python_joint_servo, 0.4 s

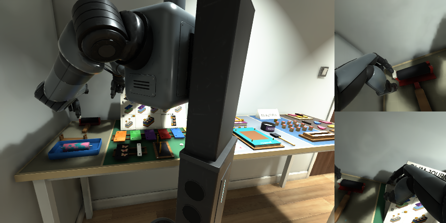R joints 63 59 -74 127 42 -100 144, 540 -126 202, 20 20 -96, 54 -84 -6, 10, tips 17 28 124, 25 65 124, 6 45 63, -14 43 56. L joints 52 15 -44 58 39 -53 18, 721 12 75, -4 -7 -100, -90 43 1, 17, tips 17 -23 123, 26 -70 125, 6 -43 75, -13 -40 67. Torso joints 700. Base. Camera -236 431 389, 54 -79 -29, -82 -58 4
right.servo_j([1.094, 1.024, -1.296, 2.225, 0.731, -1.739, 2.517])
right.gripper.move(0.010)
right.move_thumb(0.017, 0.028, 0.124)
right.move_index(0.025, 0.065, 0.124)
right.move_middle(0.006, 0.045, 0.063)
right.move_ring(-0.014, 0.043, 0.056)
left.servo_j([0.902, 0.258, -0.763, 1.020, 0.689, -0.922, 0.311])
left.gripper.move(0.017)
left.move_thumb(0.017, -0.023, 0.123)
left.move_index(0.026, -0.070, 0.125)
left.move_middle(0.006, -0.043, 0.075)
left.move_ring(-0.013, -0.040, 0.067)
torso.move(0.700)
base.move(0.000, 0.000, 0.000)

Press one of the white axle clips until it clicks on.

right.servo_j([1.096, 1.019, -1.298, 2.213, 0.733, -1.735, 2.512])
right.gripper.move(0.000)
right.move_thumb(0.019, 0.038, 0.121)
right.move_index(0.024, 0.055, 0.122)
right.move_ring(-0.013, 0.043, 0.057)
left.servo_j([0.890, 0.233, -0.775, 0.951, 0.693, -0.862, 0.284])
left.move_index(0.025, -0.069, 0.125)
